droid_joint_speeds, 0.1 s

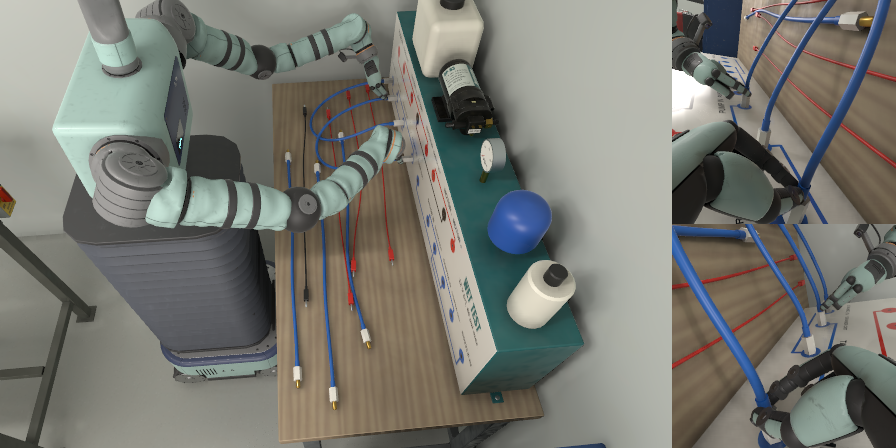R joints 66 7 -55 50 74 -45 -45, 595 105 84, 53 2 -85, -2 100 1, 0, tips 23 32 103, 23 49 107, 5 38 53. L joints 36 30 14 63 94 -100 -84, 579 358 86, 54 0 -84, 0 100 0, 0, tips 13 -37 103, 14 -47 104, 6 -37 57. Torso joints 293. Base. Camera 342 -739 1011, 5 57 -82, 100 -8 0

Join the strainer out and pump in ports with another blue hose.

[0.02, -0.02, 0.04, -0.10, 0.08, 0.00, -0.12, 0.99, 0.000, 0.000, 0.000, 0.000, 0.000, 0.000, 0.000, 0.000, 0.000, 0.01, 0.00, 0.00, -0.02, -0.01, 0.01, -0.01, 1.00, 0.000, 0.000, 0.000, 0.000, 0.000, 0.000, 0.000, 0.000, 0.000, 0.000, 0.000, 0.000, 0.00]
